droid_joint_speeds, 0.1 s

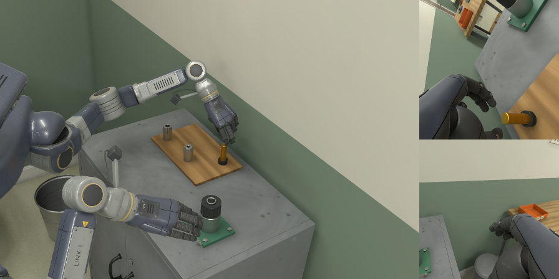R joints 29 93 -40 106 66 -97 74, 474 -39 277, 17 50 -85, 98 -2 18, 96, tips 15 -12 123, 21 106 124, 4 106 125, -13 107 122, -28 104 102. L joints 73 90 -63 54 105 -83 -80, 531 535 119, 29 21 -93, -59 81 0, 32, tips 15 -23 124, 24 -70 125, 6 -71 126, -10 -40 66, -22 -39 60. Torso joints 496. Base. Camera 630 -848 1079, -9 81 -58, 99 15 6

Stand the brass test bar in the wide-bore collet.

[0.00, 0.00, 0.00, 0.00, 0.00, 0.00, 0.00, 0.00, 0.000, 0.000, 0.000, 0.000, 0.000, 0.000, 0.000, 0.000, 0.000, 0.000, 0.000, 0.000, 0.000, 0.000, 0.000, 0.02, -0.16, -0.03, 0.06, -0.08, 0.09, -0.05, 0.67, 0.000, 0.000, 0.000, 0.000, 0.000, 0.000, 0.000, 0.000, 0.000, 0.000, 0.000, 0.000, 0.000, 0.000, 0.000, 0.000, 0.000, 0.000, 0.00]
